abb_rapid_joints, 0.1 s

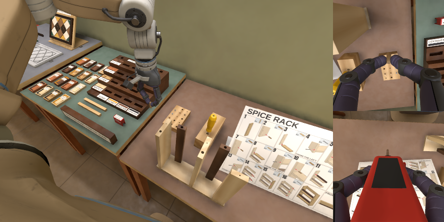R joints 126 39 -104 121 -84 28 80, 331 -263 370, 0 0 -100, 0 100 0, 34, tips 0 -27 145, 0 24 146. L joints 116 37 -119 101 -74 18 54, 405 300 290, 0 0 -100, 11 99 0, 3, tips 0 10 146, 0 -10 146. Torso joints 607. Base. Camera 86 38 695, 57 35 -74, 52 -86 0
T_ROB_R: MoveAbsJ [125.8,39.0,-104.2,120.7,-83.8,27.7,79.7], vmax, fine, tool0;
T_ROB_R: g_MoveTo 34.4;
T_ROB_R: Set_thumb [0.0,-26.7,144.7];
T_ROB_R: Set_index [0.0,24.3,145.6];
T_ROB_L: MoveAbsJ [116.5,37.1,-119.1,100.7,-73.6,17.8,54.4], vmax, fine, tool0;
T_ROB_L: g_MoveTo 3.3;
T_ROB_L: Set_thumb [0.0,10.3,145.5];
T_ROB_L: Set_index [0.0,-9.6,146.2];
Set_torso [607.2];
Set_base [0.0,0.0,0.0];

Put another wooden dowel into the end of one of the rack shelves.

T_ROB_R: MoveAbsJ [126.0,39.3,-104.1,121.0,-83.9,27.9,79.8], vmax, fine, tool0;
T_ROB_R: g_MoveTo 19.4;
T_ROB_R: Set_thumb [0.0,13.0,124.6];
T_ROB_R: Set_index [0.0,-27.7,109.7];
T_ROB_L: MoveAbsJ [117.9,36.5,-120.0,103.4,-72.4,18.3,57.9], vmax, fine, tool0;
T_ROB_L: g_MoveTo 0.0;
T_ROB_L: Set_thumb [0.0,3.7,142.8];
T_ROB_L: Set_index [0.0,-0.6,142.2];
